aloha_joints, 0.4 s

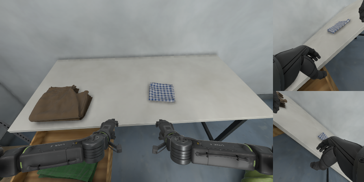R joints 42 50 -88 130 -7 -72 91, 415 -113 877, 23 10 -97, 97 6 24, 44, tips 12 11 105, 18 67 105, 3 68 105, -11 67 103, -23 69 92. L joints 38 49 -83 129 -7 -72 87, 418 104 878, 23 -10 -97, -97 7 -24, 44, tips 13 -11 104, 18 -67 105, 3 -68 105, -11 -67 102, -23 -70 92. Torso joints 782. Base. Head 0 46. Camera 135 -4 1453, 70 0 -72, 0 -100 0
[0.668, 0.858, -1.452, 2.252, -0.121, -1.258, 1.526, 0.54, 0.013, -0.011, 0.104, 0.018, -0.067, 0.105, 0.003, -0.068, 0.105, -0.011, -0.067, 0.102, -0.023, -0.070, 0.092, 0.735, 0.877, -1.536, 2.263, -0.127, -1.264, 1.581, 0.54, 0.012, 0.011, 0.105, 0.018, 0.067, 0.105, 0.003, 0.068, 0.105, -0.011, 0.067, 0.103, -0.023, 0.069, 0.092, 0.782, 0.000, 0.000, 0.000, 0.001, 0.798]

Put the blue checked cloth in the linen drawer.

[0.667, 0.867, -1.452, 2.253, -0.122, -1.250, 1.529, 0.54, 0.013, -0.011, 0.104, 0.018, -0.067, 0.105, 0.003, -0.068, 0.105, -0.011, -0.068, 0.102, -0.023, -0.070, 0.092, 0.736, 0.869, -1.537, 2.262, -0.126, -1.274, 1.578, 0.55, 0.013, 0.011, 0.105, 0.018, 0.068, 0.105, 0.003, 0.068, 0.105, -0.011, 0.068, 0.103, -0.023, 0.069, 0.092, 0.782, 0.003, -0.036, -0.005, 0.001, 0.798]
